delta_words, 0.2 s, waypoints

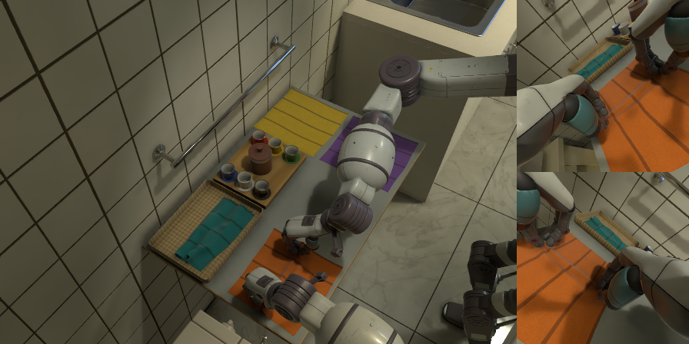R 91 1259 724, -1 100 0, -92 -1 40, 2, tips 23 51 150, 30 72 154, 6 73 153. L -11 1259 572, 0 100 0, 71 0 -71, 1, tips 22 -50 151, 29 -72 153, 6 -72 153. Base. Camera 1278, -2 78 63, 100 2 0

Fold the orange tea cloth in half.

R right 2 down 2 tipaway 0 open 16t499488503i500504501m500504502 L down 2 near 2 tipaway 0 open 16t499512503i500495501m500495501 B500500500
